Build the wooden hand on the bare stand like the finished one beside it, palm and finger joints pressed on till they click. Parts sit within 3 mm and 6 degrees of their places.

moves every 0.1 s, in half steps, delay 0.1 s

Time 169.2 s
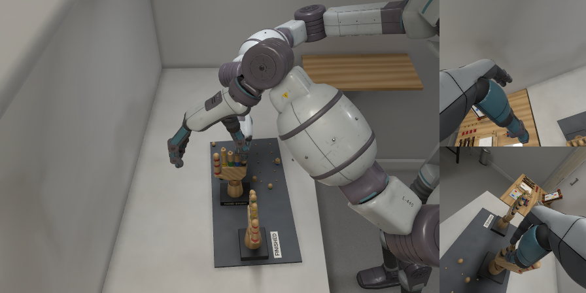C544 R508749495500600501498501400008t522538653i524578655m509555582e575697607 L486664412499600500599501513119t522514652i530370654m506370654e588678363

Rm500501505
Rt499499500m499502505
R500496500m500500503
R502480501m500500503
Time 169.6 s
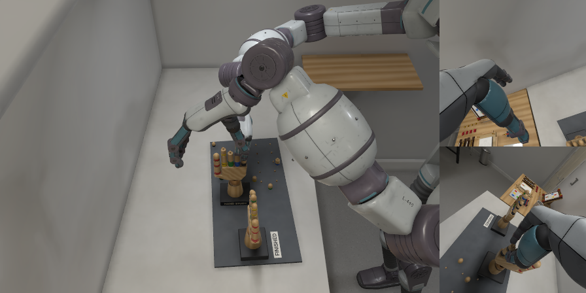C544 R507749495500600501498501400010t522537653i524579655m508556589e575697608 L486664412499600500599501513119t522514652i530370654m506370654e588678363

R501462504496500499500
R499462516490500499500m500500502
R498478529481500501500
R499496531479500500500m500499501
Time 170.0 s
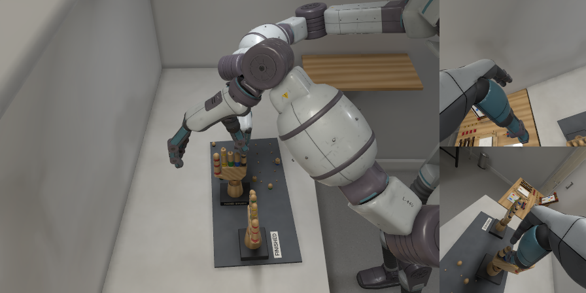C544 R507743497500600496498496400010t521537653i524579655m509555592e576696609 L486664412499600500599501513119t522514652i530370654m506370654e588678363

R499506525484500499500m500499501
R498510512490500499500
R499512504
R501514498
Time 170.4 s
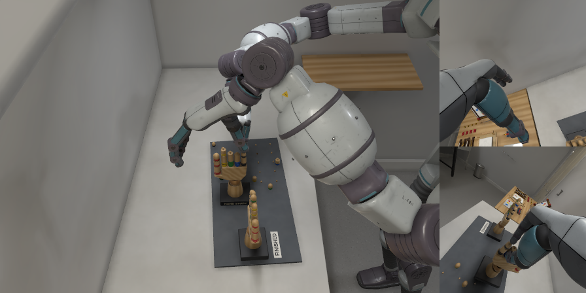C544 R507744500500599485498485401009t521537653i524579655m509554593e581699614 L486664412499600500599501513119t522514652i530370654m506370654e588678363

R501516498
R502522501
R499526502e502502501
R499526504
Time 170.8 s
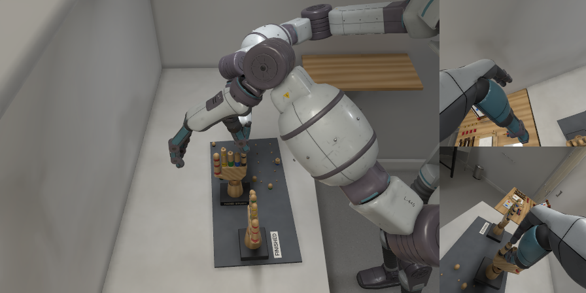C544 R508744500500599484498484401010t521537653i523580655m509554593e582700614 L487664412499600500599501513119t522514652i530370654m506370654e589678363

hold
hold
Ri500498500
R498526501506500500500
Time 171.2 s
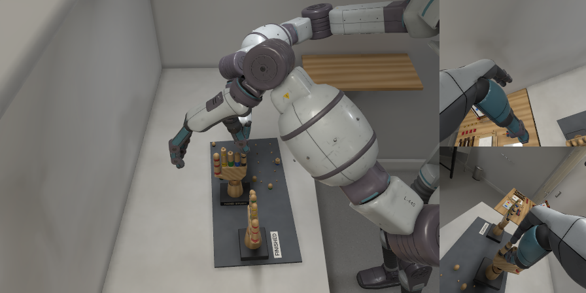C544 R508745500500598483498483402010t521537653i523580655m509554593e582700615 L487664412499600500599501513119t522514652i530370654m506370654e589678363

R498528501i500498501
R500532500i500497501
R500534500
hold
